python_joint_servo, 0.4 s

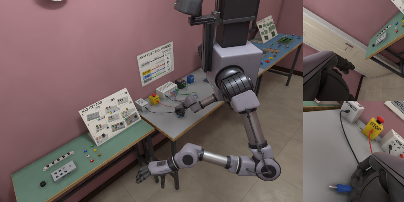R joints -38 5 100 -37 -45 77, 211 -366 -1, 0 1 -100, 64 -77 0, 0, tips 15 36 108, 21 51 109, 5 43 71, -11 40 64, -27 37 58. L joints -22 32 128 0 -45 10, 442 383 263, 43 27 -86, -89 26 -37, 96, tips 15 12 123, 26 -105 124, 5 -106 125, -16 -106 122, -40 -102 103. Torso joints 577. Base. Camera 351 886 1067, 5 -82 -58, -99 2 -12
right.servo_j([-0.661, 0.082, 1.750, -0.642, -0.787, 1.337])
right.gripper.move(0.000)
right.move_thumb(0.015, 0.036, 0.108)
right.move_index(0.021, 0.051, 0.109)
right.move_middle(0.005, 0.043, 0.071)
right.move_ring(-0.011, 0.040, 0.064)
right.move_little(-0.027, 0.037, 0.058)
left.servo_j([-0.387, 0.564, 2.234, 0.003, -0.783, 0.181])
left.gripper.move(0.096)
left.move_thumb(0.015, 0.012, 0.123)
left.move_index(0.026, -0.105, 0.124)
left.move_middle(0.005, -0.106, 0.125)
left.move_ring(-0.016, -0.106, 0.122)
left.move_little(-0.040, -0.102, 0.103)
torso.move(0.577)
base.move(0.000, 0.000, 0.000)

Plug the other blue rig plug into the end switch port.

right.servo_j([-0.676, 0.073, 1.828, -0.624, -0.863, 1.326])
right.move_thumb(0.017, 0.047, 0.103)
right.move_index(0.020, 0.042, 0.103)
right.move_middle(0.005, 0.043, 0.067)
right.move_ring(-0.011, 0.040, 0.059)
right.move_little(-0.027, 0.037, 0.055)
